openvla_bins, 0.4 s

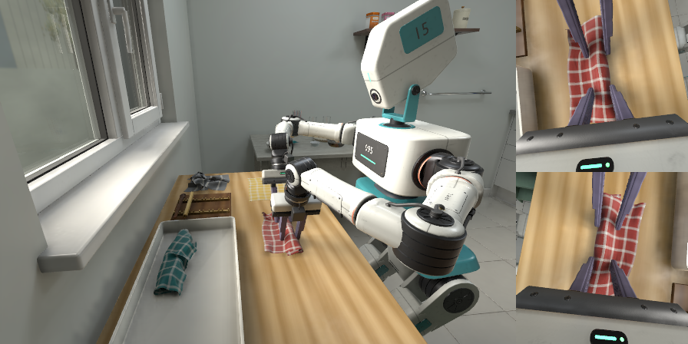R 87 156 927, 5 100 -3, -99 5 -9, 38. L 97 190 833, -3 74 67, 100 -4 9, 37. Base. Camera 485, -1 -94 -34

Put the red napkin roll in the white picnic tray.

129 129 128 128 128 128 60 128 128 128 128 128 128 59 128 128 128
